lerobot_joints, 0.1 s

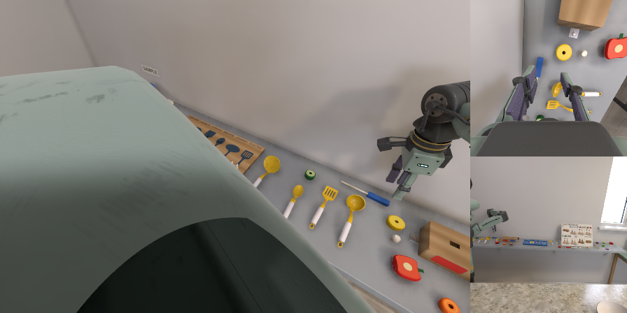R joints 37 110 -90 99 -77 89 -58, 741 107 111, 9 -8 -99, -86 -50 -4, 44. Torso joints 619. Base. Camera 202 68 551, 40 59 -70, 83 -56 0
{"j1.pos": 36.9, "j2.pos": 109.9, "j3.pos": -89.7, "j4.pos": 98.9, "j5.pos": -77.1, "j6.pos": 88.8, "j7.pos": -58.1, "grip.pos": 37, "t1.pos": 618.5, "forward.pos": 0.0, "left.pos": 0.0, "turn_left.pos": 0.0}

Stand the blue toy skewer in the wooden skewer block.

{"j1.pos": 31.9, "j2.pos": 108.8, "j3.pos": -93.5, "j4.pos": 96.9, "j5.pos": -80.0, "j6.pos": 85.9, "j7.pos": -46.1, "grip.pos": 37, "t1.pos": 618.5, "forward.pos": 0.1, "left.pos": -0.1, "turn_left.pos": 0.0}
